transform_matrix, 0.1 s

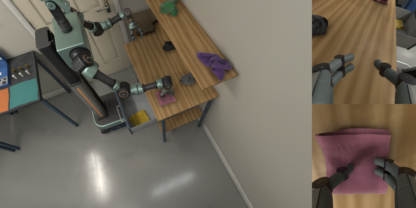R 568 -407 831, 3 9 -100, 100 0 3, 41, tips 0 -30 146, 12 28 147, -12 29 147. L 533 224 914, 10 -72 -68, -96 -25 12, 39, tips 0 29 146, 12 -28 146, -12 -28 146. Base. Camera 302 -1082 2148, 10 43 -90, 93 -35 -6
right matrix: -0.002 0.999 0.033 0.568 0.996 -0.001 0.088 -0.407 0.088 0.033 -0.996 0.831; gripper: 0.041; thumb: 0.000 -0.030 0.146; index: 0.012 0.028 0.147; middle: -0.012 0.029 0.147
left matrix: 0.254 -0.962 0.103 0.533 -0.645 -0.247 -0.723 0.224 0.721 0.117 -0.683 0.914; gripper: 0.039; thumb: 0.000 0.029 0.146; index: 0.012 -0.028 0.146; middle: -0.012 -0.028 0.146
base: 0.000 0.000 0.000

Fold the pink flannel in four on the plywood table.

right matrix: -0.002 0.999 0.033 0.567 0.996 -0.001 0.088 -0.406 0.088 0.033 -0.996 0.825; index: 0.012 0.029 0.147
left matrix: 0.254 -0.962 0.103 0.533 -0.645 -0.248 -0.723 0.224 0.721 0.117 -0.683 0.914; gripper: 0.040; thumb: 0.000 0.029 0.145
